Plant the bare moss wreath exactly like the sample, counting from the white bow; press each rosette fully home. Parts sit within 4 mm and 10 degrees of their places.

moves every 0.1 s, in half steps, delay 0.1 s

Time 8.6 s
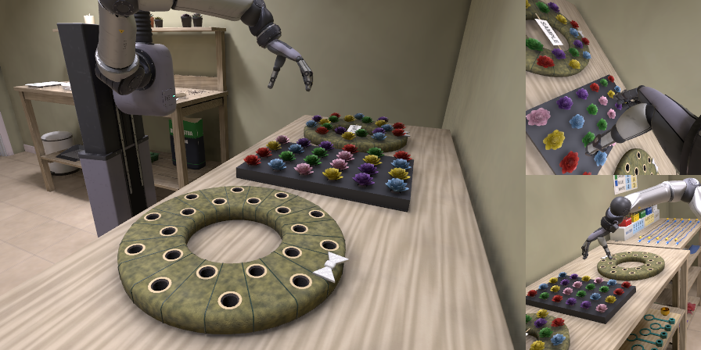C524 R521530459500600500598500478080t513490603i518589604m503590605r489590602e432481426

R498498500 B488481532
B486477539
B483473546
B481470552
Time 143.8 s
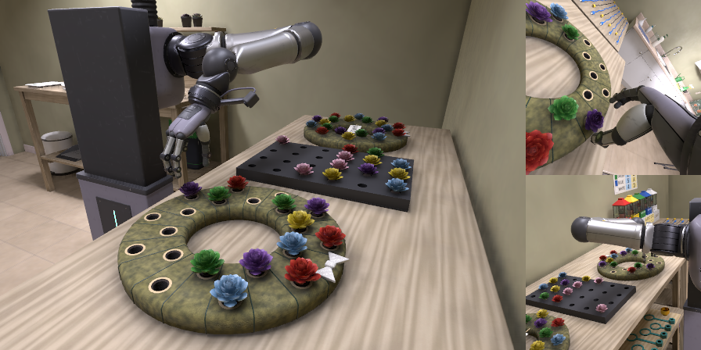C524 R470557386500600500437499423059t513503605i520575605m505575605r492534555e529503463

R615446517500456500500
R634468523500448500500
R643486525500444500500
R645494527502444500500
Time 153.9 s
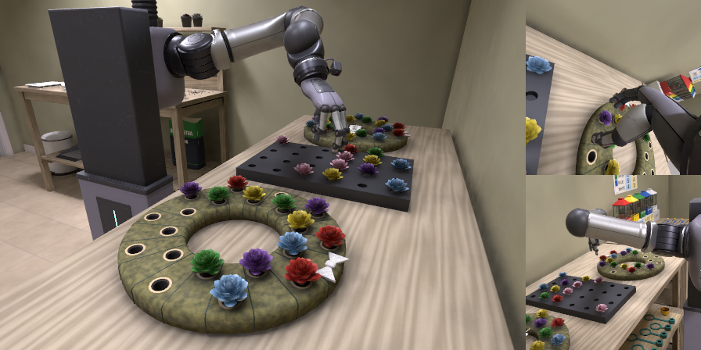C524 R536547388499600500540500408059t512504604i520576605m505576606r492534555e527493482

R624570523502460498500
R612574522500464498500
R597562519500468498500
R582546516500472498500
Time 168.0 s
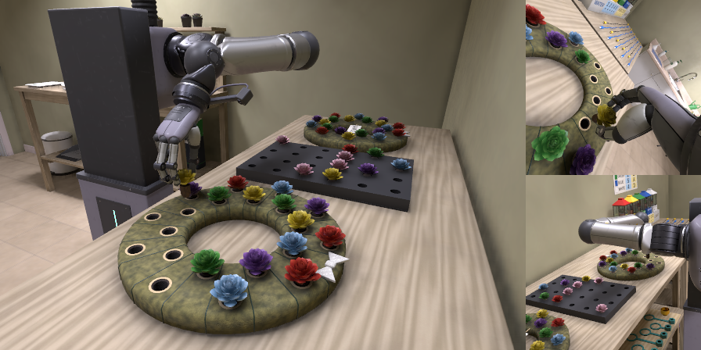C524 R469556370500600500456500410036t513516604i520565605m505565605r491536548e525508449

hold
hold
R499516504
R497534507t500507499i500496500m500496499
R497550507
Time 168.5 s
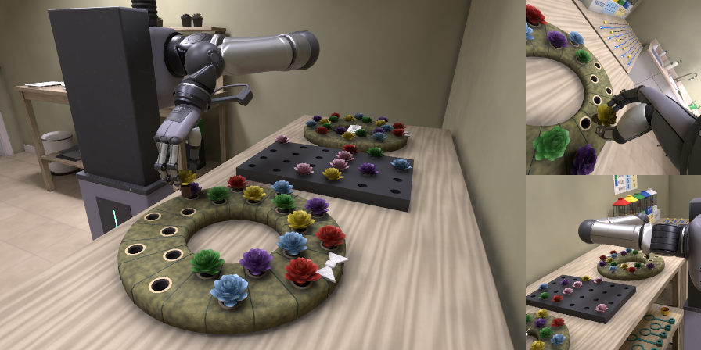C524 R469557371500600500456499410036t513516604i520565605m505565605r491536548e525508449

R499550504
R499546504
R499538504
R498528502
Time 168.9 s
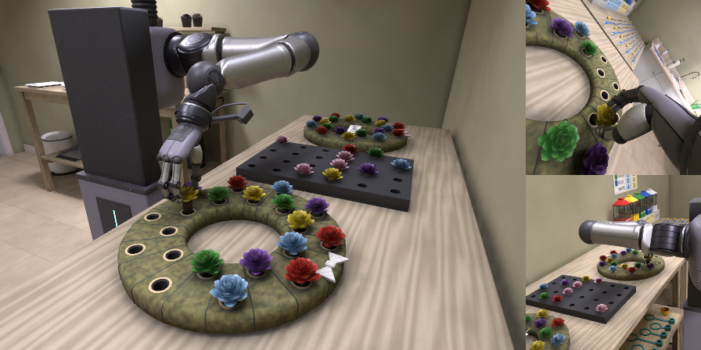C524 R469564371500600500456500410037t513515604i520565605m505565605r491536548e525509449

R498520502
hold
hold
hold
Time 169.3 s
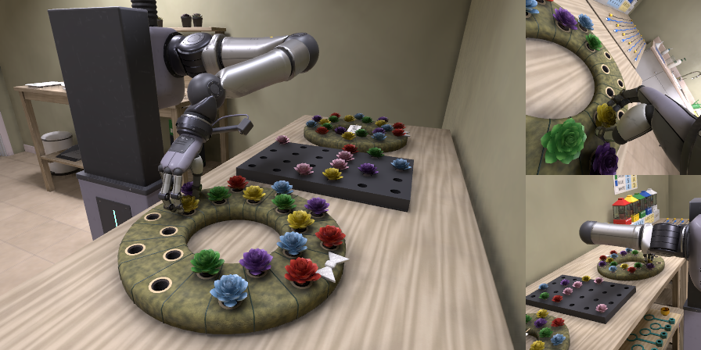C524 R469570371500600500456499410040t512513604i520566605m505565605r491536548e525510448

Rt500505500i500497500m500498500
R500498502t500501500i500499500m500499500
Rt500499500i500501500m500501500
R500496502t500498500i500502500m500503500
R498494502t500497500i500504500m500504500
R498490502t500492500i500508500m500508500r500499502
R498480502i499506500r500499504
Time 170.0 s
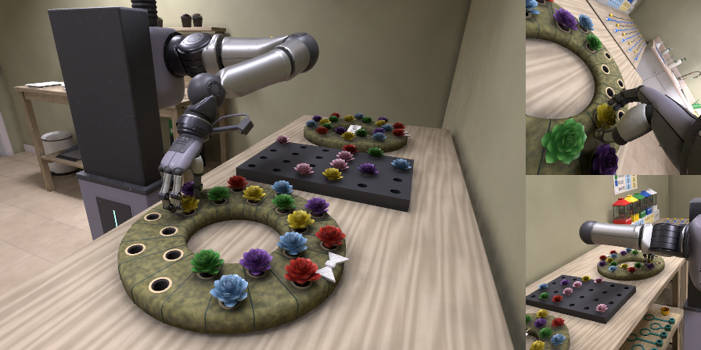C524 R469569371500600500456500410046t512510604i521569605m505569605r491536548e525510448

R501468504t501495500r501498505
R505448503500498500500r501499504
R513432505500496500500r500499503
R539420508500486500500r500500502
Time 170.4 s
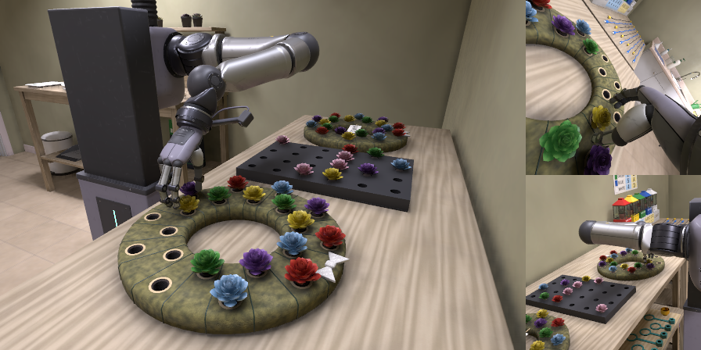C524 R469565371500600500456500410059t513503604i520575605m505575605r492534553e525509449

R569418513500476500500
R605436521500464500500r500500501
R634458529500454500500
R654478537500448500500
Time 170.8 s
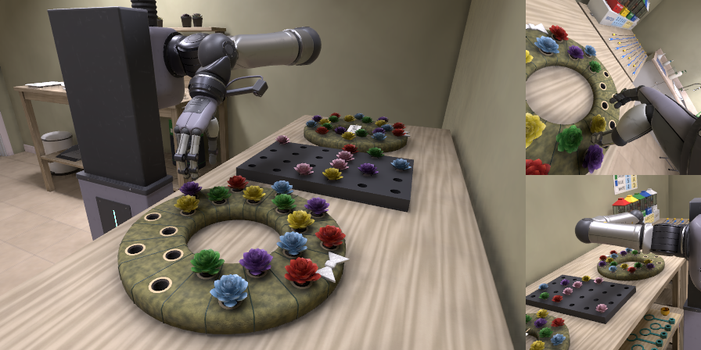C524 R480552373500600500467500406059t513503604i520575605m505575605r492534555e528505456

R660490544500444500500
R659496550500444500500
R658498555500444500500
R657498561500444498500
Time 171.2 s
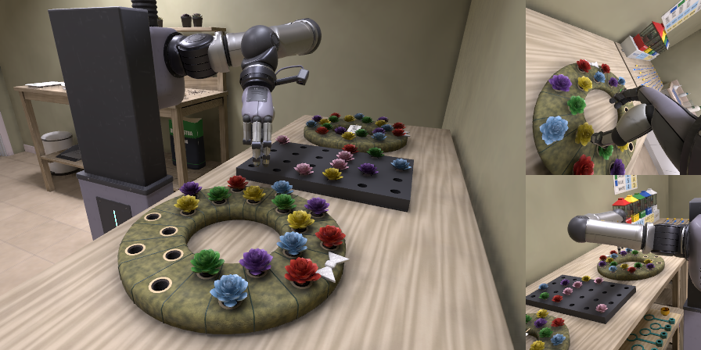C524 R503549378499600500494500400059t513503604i520575605m505575605r492534555e530500473

R654498566502444498500
R650498573502444498500
R647498578500444500500
R644498582500444500500
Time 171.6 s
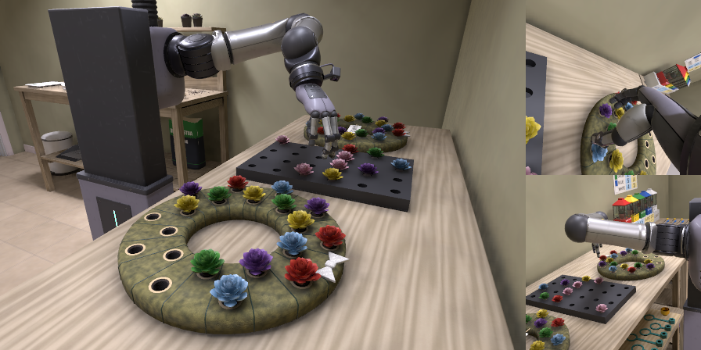C524 R534549390500600500531500405059t513503604i520575605m505575605r492534555e528496485

R643502587500444500500
R637514590502444498500
R633532589500446498500
R622550585500450498500
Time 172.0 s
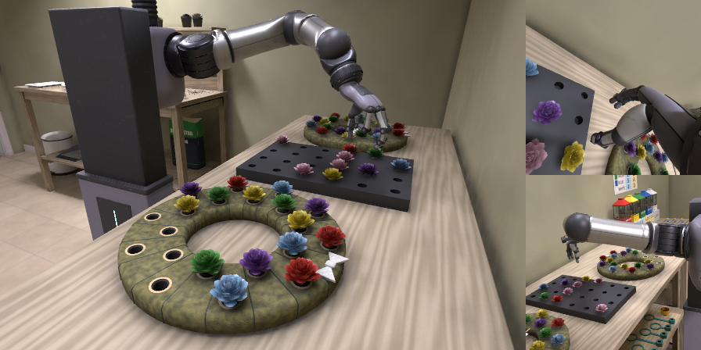C524 R559550405499600499561500421059t513503604i520575605m505575605r492534555e526494493

R611562582500454500500e505520503
R592560573502460500500e506522499
R578548562502466498500e507524496
R558528548502474498500
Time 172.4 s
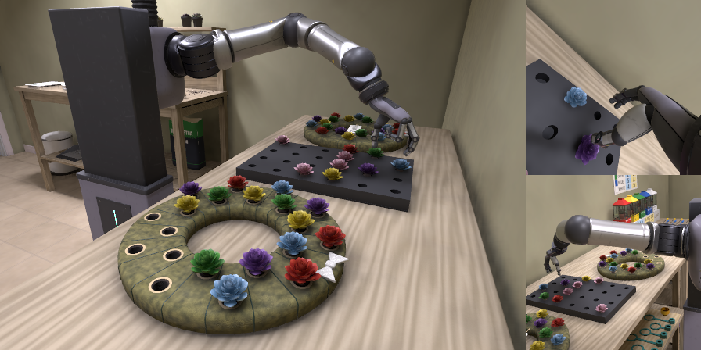C524 R577559417499600499579500439059t513503604i520575605m505575605r492534555e526496495

R543514535500482498500
R523508521500490500500
R510508510
hold
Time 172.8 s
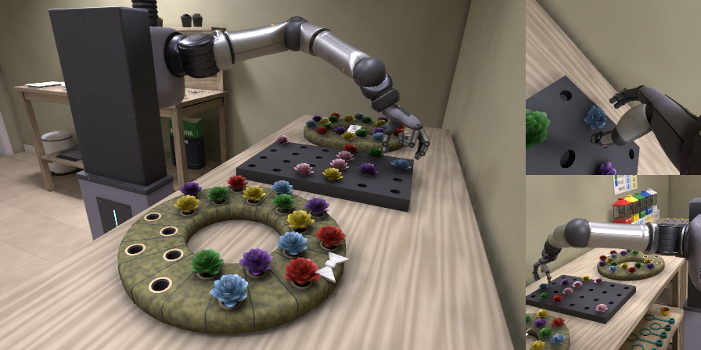C524 R588564426500600500588500452059t513503604i520575605m505575605r492534555e527498494

hold
hold
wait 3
R496498499
hold
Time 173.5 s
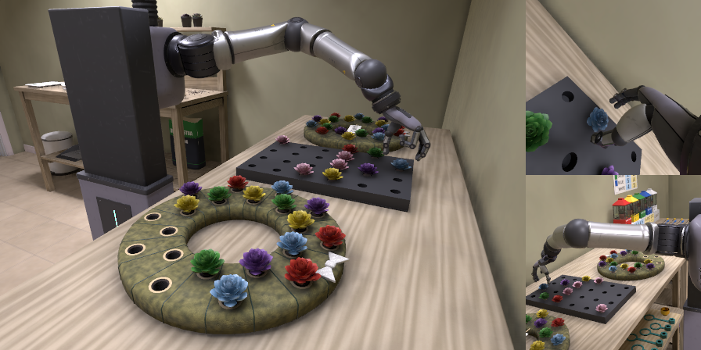C524 R588565426500600500588500453059t513503604i520575605m505575605r492534555e527499494

hold
hold
hold
R498520500t500505500i500495500m500495500
R500538500
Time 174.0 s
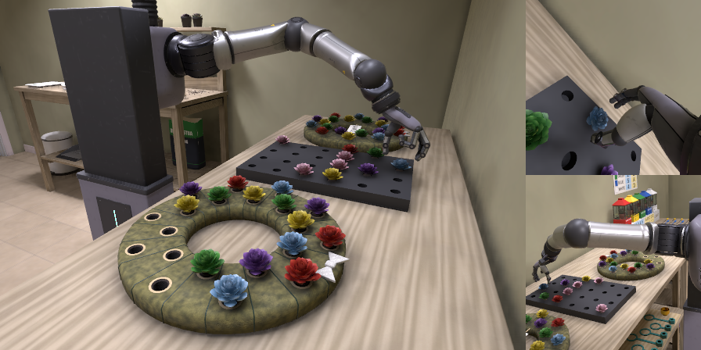C524 R588565426500600500588500453059t513503604i520575605m505575605r492534555e527499494

R500540500t500505500m500495500
R500524500t500505500i500495500m500495500
Rt500505500i500495500m500495500
Ri500495500m500495500
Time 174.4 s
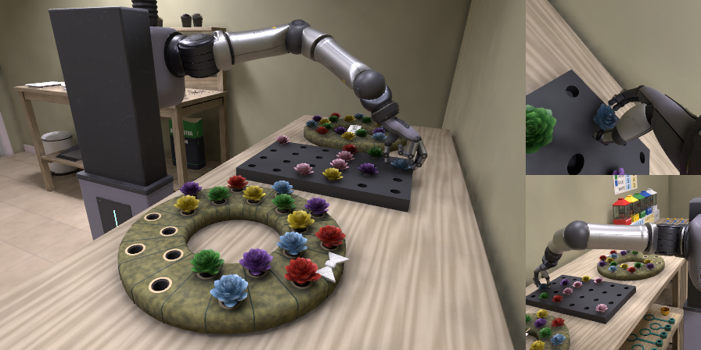C524 R588571425500600500588500453046t513509605i520569605m505569605r492534555e528500492

Rt499500500i500500499m500495500
Rt500502500i500499500m500499500
Rt500507499i500497500m500498499r500500498
R498496500t501508499
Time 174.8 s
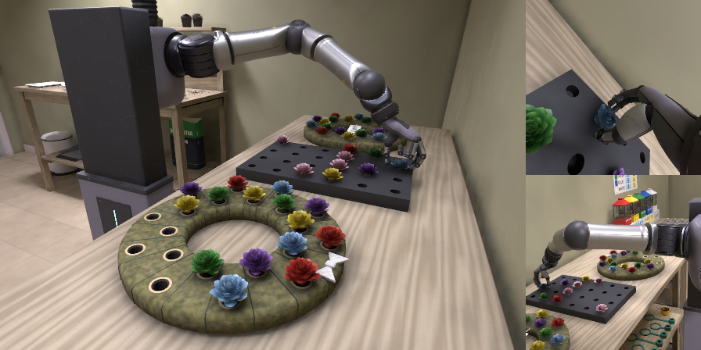C524 R588571425500600500588500453044t513510605i520567605m505566606r492534555e528500492

R498482500t500508499i500496499m500496499r500500497
R496462501i499495499
R493438497m500495500r500500498
R485420489500504500500r500500498
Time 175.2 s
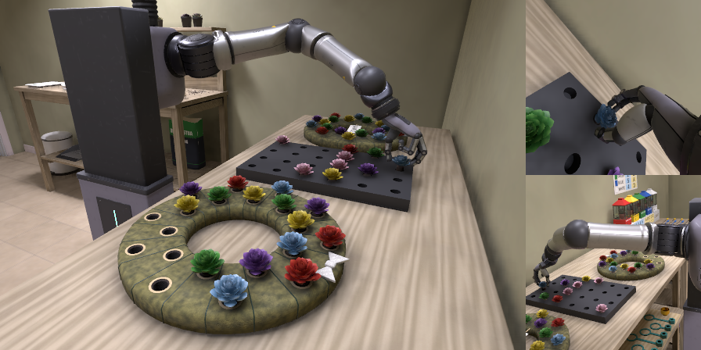C524 R588568425500600500588500453040t513512604i520566605m505565605r492534552e527500493

R466412467500512500500t501507500i500496500r500500498
R440416442500520500500e495478497
R411438415500528500500m500497499r500501498e500486484
R392464401500534500500e504492472
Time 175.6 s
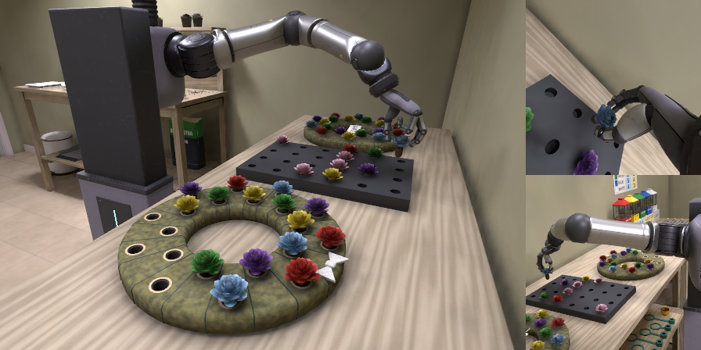C524 R581553419500600500584500446038t513513605i520565605m505564606r492534550e526495494

R378484394500538500500e508498461
R371494394500540500500e510504455
R366498399500540500500
R363500404500540500500t500507499i500495500m500496499r500501499
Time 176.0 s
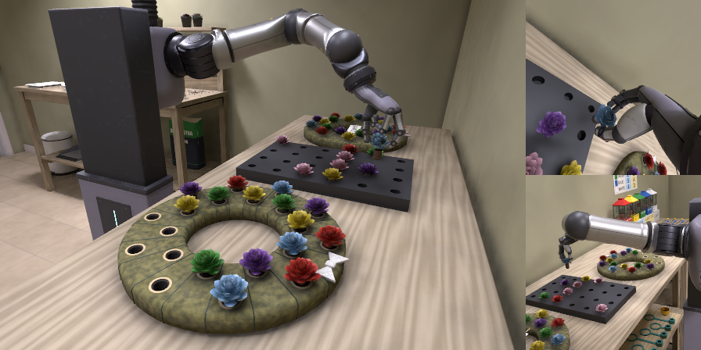C524 R564550403500600500572500431038t513514605i520564605m505564605r492535549e527494488

R360498408498540500500
R355498414498540500500
R353498422498540500500
R349498430500540500500
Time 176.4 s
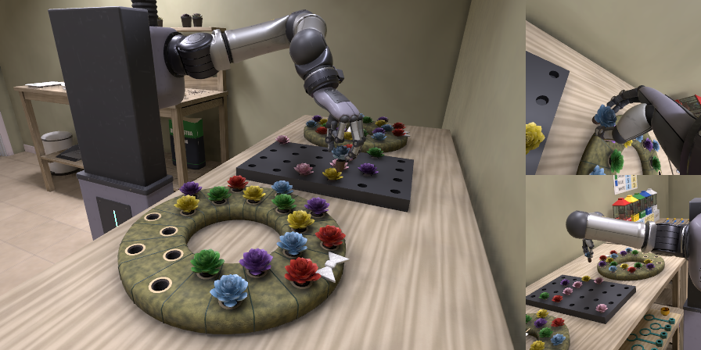C524 R540551387500600500554500416036t513514605i520563606m505563605r492536548e529495478

R346498436500540500500
R344498443500540502500
R341498450498540502500
R339500458498540500500
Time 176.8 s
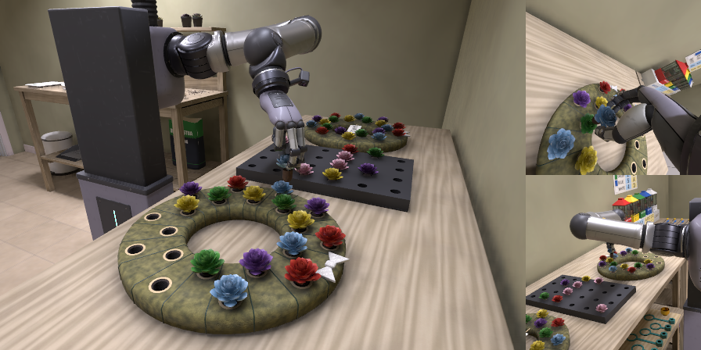C524 R511551373500600500529500404036t513514604i520563606m505563605r492536548e529499465

R337502467500540500500
R336506473500540500500
R342512480500538500500
R350518489498536500500
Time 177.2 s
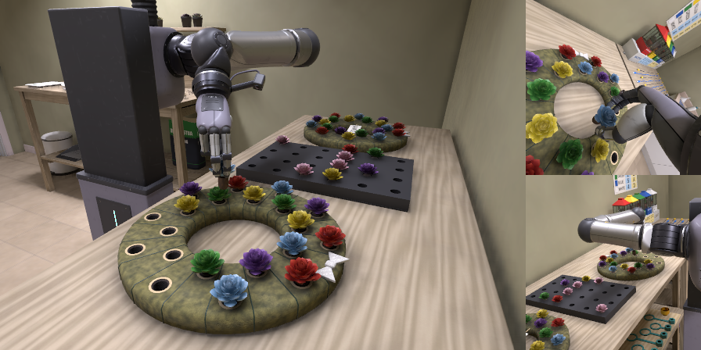C524 R483551367500600500506500400036t513514604i520563606m505563605r492536548e526507450

R368518497498532500500
R389516500500526502500
R416508502500520502500
R439504503500514502500
